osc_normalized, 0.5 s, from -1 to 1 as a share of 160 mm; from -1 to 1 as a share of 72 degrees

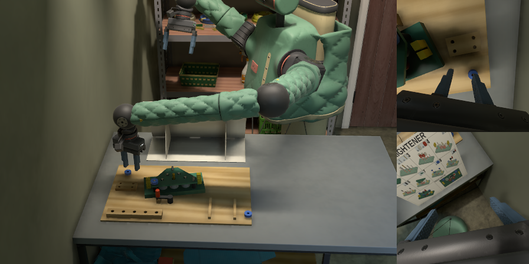R 549 -21 329, 33 27 -90, 64 -77 0, 110. L 901 318 67, 0 0 -100, 58 -81 0, 39. Base. Camera 1322 1781 1140, -36 -77 -53, -90 44 -2

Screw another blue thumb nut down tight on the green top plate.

[-0.001, -0.002, 0.000, 0.000, 0.000, 0.000, -1.00, 0.046, -0.174, -0.108, 0.002, -0.003, 0.589, 0.28, 0.000, 0.000, 0.000]
